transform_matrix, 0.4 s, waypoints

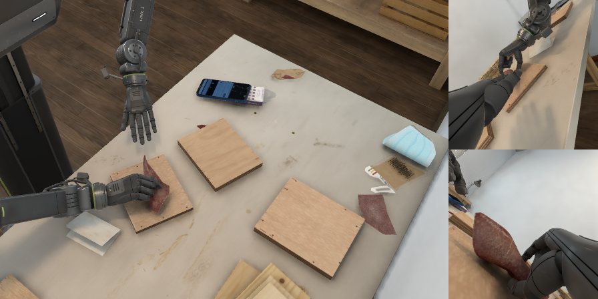R 418 29 36, 44 57 -70, 43 54 72, 17, tips 13 20 104, 12 62 106, 5 37 62, -8 34 55, -18 33 50. L 249 161 29, 19 -17 -97, -72 65 -25, 25, tips 47 -87 63, 22 -120 81, 4 -128 86, -15 -122 82, -33 -101 74. Camera 865 -380 978, -32 52 -79, 81 58 5
right matrix: -0.786 0.435 0.439 0.418 0.618 0.544 0.568 0.029 0.008 0.718 -0.696 0.036; gripper: 0.017; thumb: 0.013 0.020 0.104; index: 0.012 0.062 0.106; middle: 0.005 0.037 0.062; ring: -0.008 0.034 0.055; little: -0.018 0.033 0.050
left matrix: -0.670 -0.719 0.187 0.249 -0.743 0.648 -0.170 0.161 0.001 -0.253 -0.968 0.029; gripper: 0.025; thumb: 0.047 -0.087 0.063; index: 0.022 -0.120 0.081; middle: 0.004 -0.128 0.086; ring: -0.015 -0.122 0.082; little: -0.033 -0.101 0.074

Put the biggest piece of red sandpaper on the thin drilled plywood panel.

right matrix: -0.786 0.483 0.387 0.418 0.619 0.612 0.492 0.027 0.001 0.626 -0.780 0.036; gripper: 0.032; thumb: 0.012 0.006 0.105; middle: 0.005 0.036 0.062
left matrix: -0.670 -0.719 0.187 0.249 -0.743 0.648 -0.170 0.161 0.001 -0.252 -0.968 0.029; gripper: 0.024; middle: 0.004 -0.129 0.086; little: -0.033 -0.103 0.071
